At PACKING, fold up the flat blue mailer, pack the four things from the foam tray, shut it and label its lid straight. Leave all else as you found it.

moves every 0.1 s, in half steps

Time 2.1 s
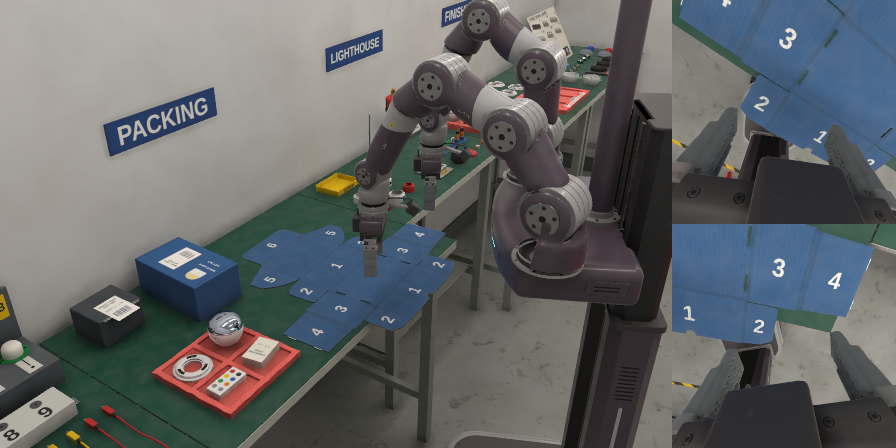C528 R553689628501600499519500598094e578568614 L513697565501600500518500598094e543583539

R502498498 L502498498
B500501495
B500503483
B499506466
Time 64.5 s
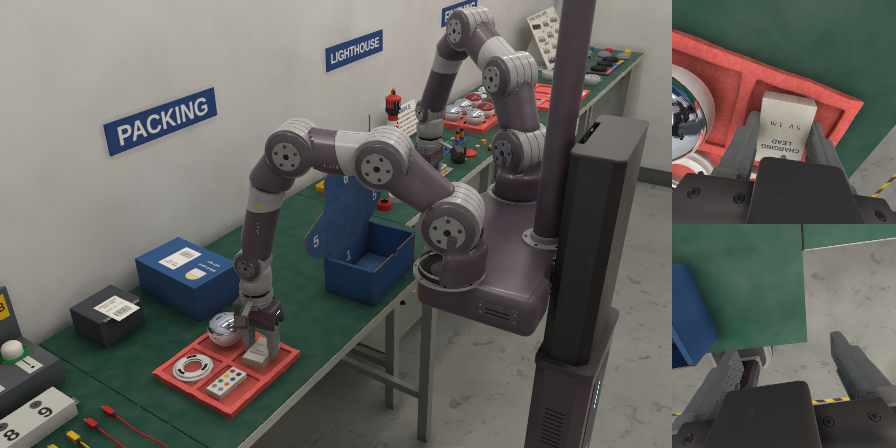C528 R552692650500600500553500585094e570575618 L449725522500600500591500458048e475604514

L502418500500498500500
L502398500500486500500
L510400502500472500500
L529414516500462500500
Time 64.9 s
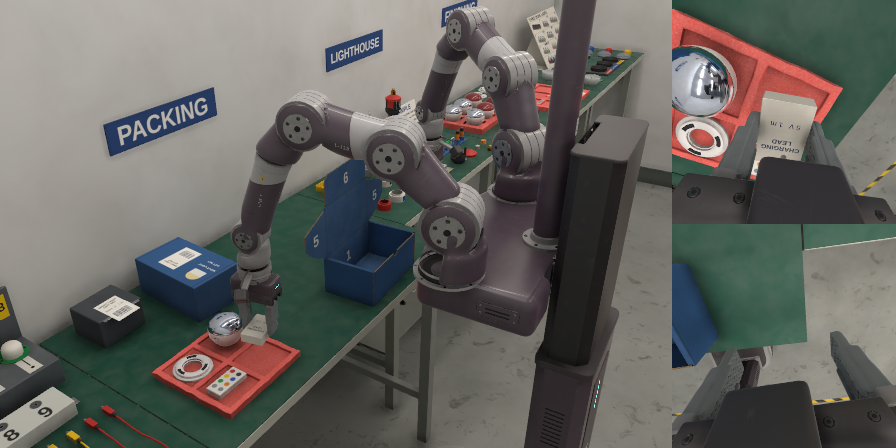C528 R552692650500600500553500585094e570575618 L450710523499600500593500464048e482589512

L551430531500460498500
L571456543500460498500
L581476551500460498500
L587488555502458498500
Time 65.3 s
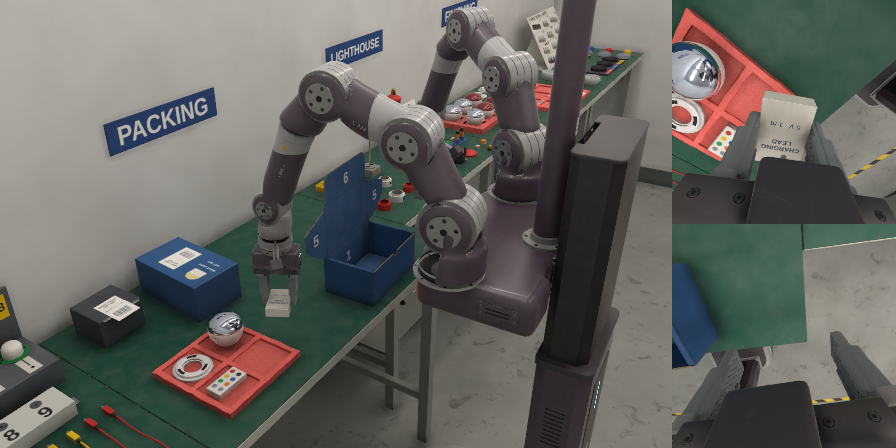C528 R552692650500600500553500585094e570575618 L463697531500600500600500495048e493579517

L585490554502458498500
L582492560500460498500
L578492567500460498500
L569496573502460498500
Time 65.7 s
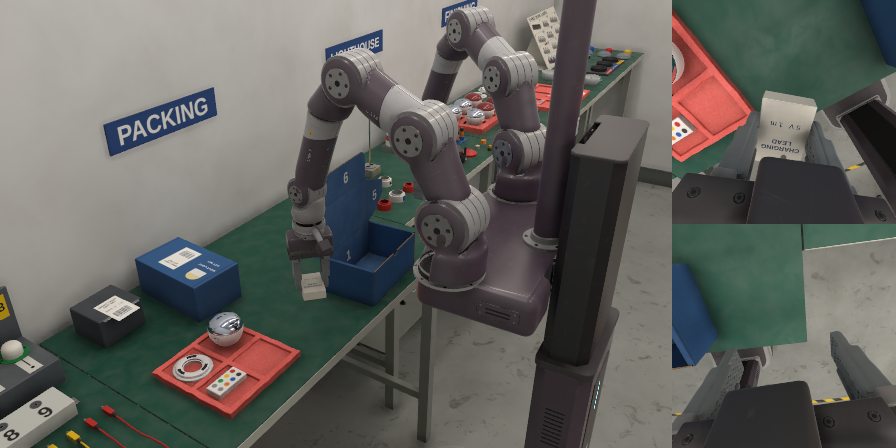C528 R552692650500600500553500585094e570575618 L479696543500600499597500525048e502575525

L561498580502458498500
L556498585502458498500
L553498589502460500500
L551498588502460500500
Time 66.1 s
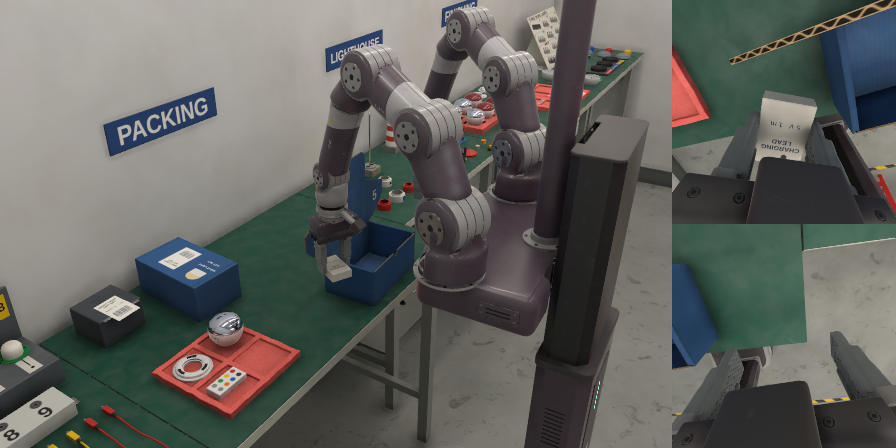C528 R552692650500600500553500585094e570575618 L491696561499600499585501552048e510577535

L552498586502460498500
L552498586502460498500
L550498586502460498500
L552498586502458498500
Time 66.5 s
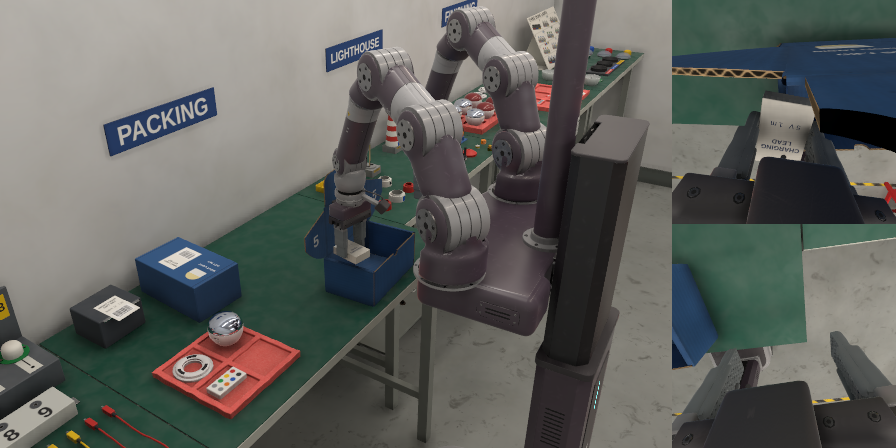C528 R552692650500600500553500585094e570575618 L501696579500600499567501574048e517580545

L549498580502462498500
L534498552502476498500
L514498519502490500500
hold
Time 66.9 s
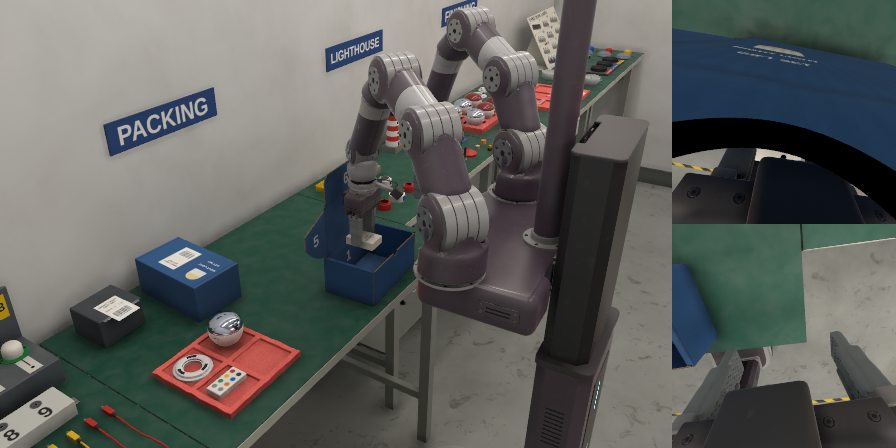C528 R553692650500600500553500585094e570575618 L507696591500600499553501585048e522583550

L501498496502500498500
hold
hold
L500534498
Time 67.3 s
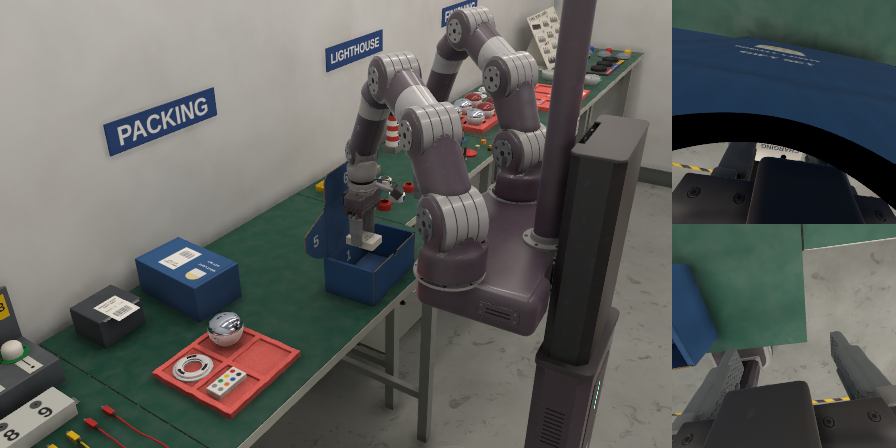C528 R552692650500600500553500585094e570575618 L507696590500600500553500585048e522583550

L500568498
L498586498
L498584500
L500586498
